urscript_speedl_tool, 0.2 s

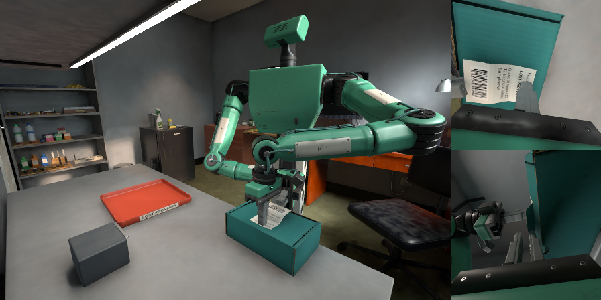R 170 326 607, -51 1 -86, 0 100 1, 13. L 102 337 532, -1 100 0, -71 -1 -70, 0. Base. Camera 429, 0 23 97, 100 2 0

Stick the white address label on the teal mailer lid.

speedl(in_tool([0.002, 0.000, -0.076, 0.00, 0.00, 0.00]), a=5) # right
rq_move(224) # right
speedl(in_tool([0.000, 0.000, 0.000, 0.00, 0.00, 0.00]), a=5) # left
rq_move(255) # left
set_base([0.000, 0.000, 0.00])
